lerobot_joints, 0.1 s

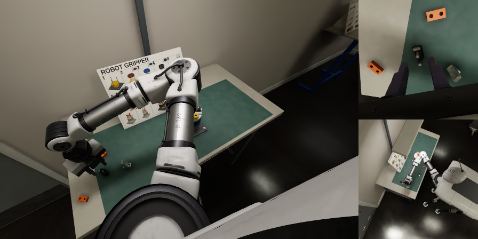R joints 33 100 -100 131 92 -76 60, 550 188 915, 0 0 -100, 60 -80 0, 36. Torso joints 685. Base. Head -21 51. Camera 241 -27 1471, 59 -22 -78, -36 -93 0
{"j1.pos": 32.7, "j2.pos": 100.4, "j3.pos": -99.5, "j4.pos": 130.8, "j5.pos": 91.7, "j6.pos": -76.3, "j7.pos": 60.0, "grip.pos": 33, "t1.pos": 684.9, "forward.pos": 0.0, "left.pos": 0.0, "turn_left.pos": 0.0, "pan.pos": -20.9, "tilt.pos": 51.0}

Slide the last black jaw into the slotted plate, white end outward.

{"j1.pos": 32.8, "j2.pos": 99.9, "j3.pos": -100.2, "j4.pos": 130.8, "j5.pos": 90.9, "j6.pos": -75.8, "j7.pos": 59.8, "grip.pos": 33, "t1.pos": 684.7, "forward.pos": 0.0, "left.pos": 0.0, "turn_left.pos": 0.0, "pan.pos": -20.9, "tilt.pos": 51.0}
